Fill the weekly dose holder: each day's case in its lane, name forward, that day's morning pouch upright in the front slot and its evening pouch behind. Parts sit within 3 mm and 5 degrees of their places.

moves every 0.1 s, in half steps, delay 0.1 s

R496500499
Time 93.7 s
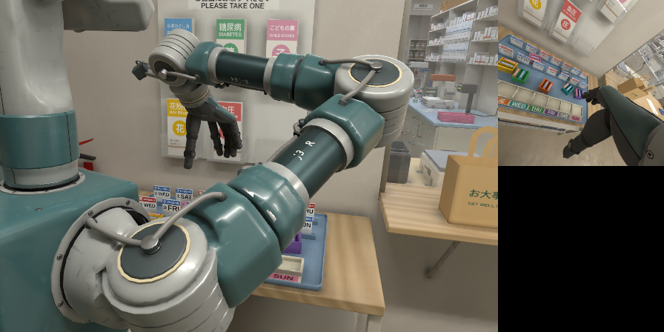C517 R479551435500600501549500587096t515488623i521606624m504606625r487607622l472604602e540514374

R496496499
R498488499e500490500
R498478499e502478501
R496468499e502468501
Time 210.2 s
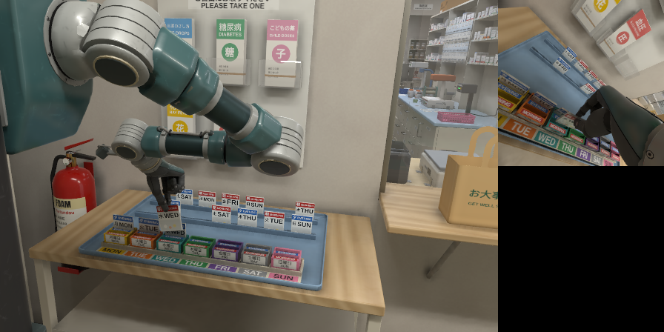C517 R450597475516599498531497595000t515538624i516553626m507545562r490543556l478542551e515545429

hold
hold
R498508499504502500500
R498518499509504499500
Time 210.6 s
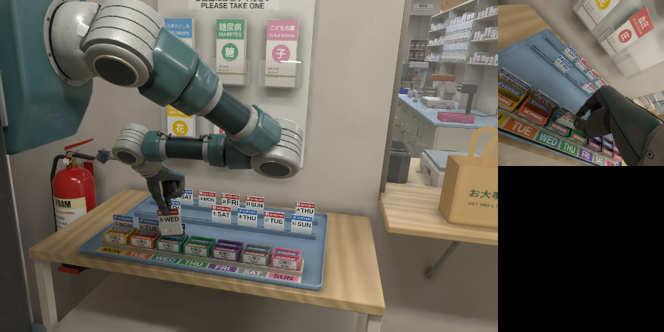C517 R450598475516599499531496595000t515538624i516553626m507545562r490543556l478542551e515545429

R497518497509504499500
R496512499
R491508501
R487506501
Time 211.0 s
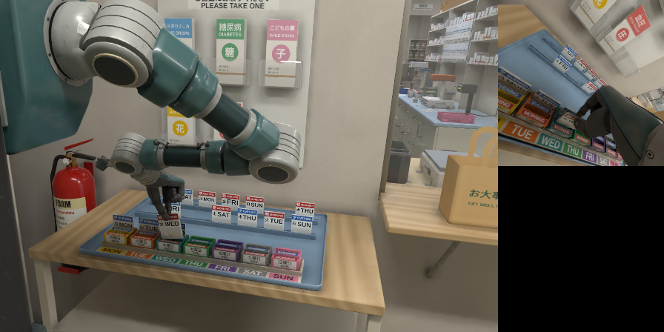C517 R450601475516599502533492594000t515538624i516553626m507545562r490543556l478542551e514547428

R494504498502500507500
R506506496503500516500
R515516495503500520500
R517524496504498518500
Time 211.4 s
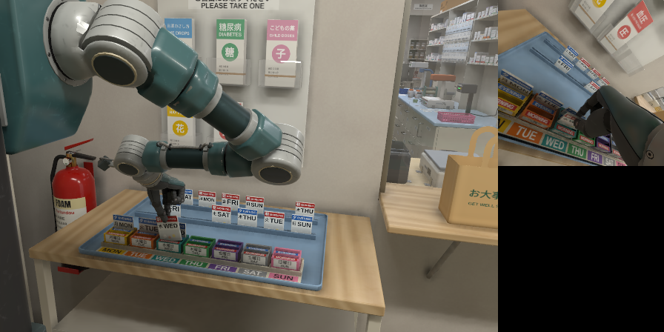C517 R450602475509600504534494594000t515538624i516553626m507545562r490543556l478542551e515547426

R514528497503500514500
R508528496503500510500
R503518497t503512496i502489496
Re504492500
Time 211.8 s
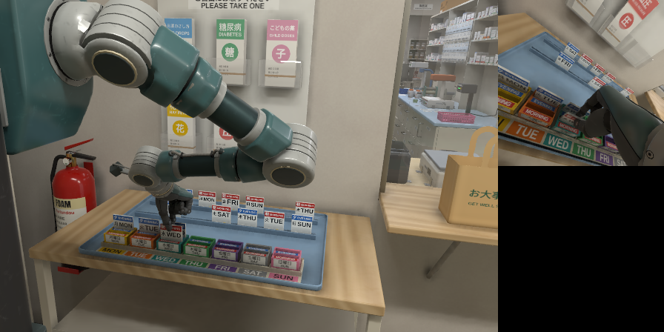C517 R453609475500600506534495594000t515538624i516553626m507545562r490543556l478542551e521545418

hold
hold
R496500499t501509497i501491497
Rt500503499i500497499
